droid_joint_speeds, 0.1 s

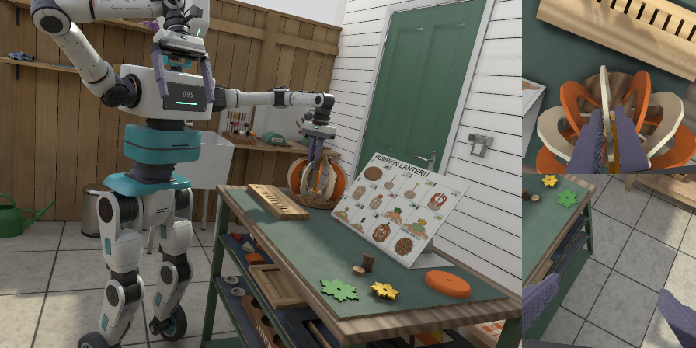R joints 153 51 -112 113 107 -90 66, 441 -252 401, 49 -9 -87, -17 -99 0, 128. L joints 108 63 -103 88 98 -94 -66, 484 403 177, 0 0 -100, -100 -1 0, 16. Torso joints 402. Base. Camera 1191 -903 459, -57 78 -24, 77 61 16

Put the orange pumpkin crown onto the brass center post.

[0.00, 0.00, 0.00, 0.00, 0.00, 0.00, 0.00, 0.00, 0.00, 0.00, 0.00, 0.00, 0.00, 0.00, 0.00, 0.88, 0.000, 0.000, 0.000, 0.00]
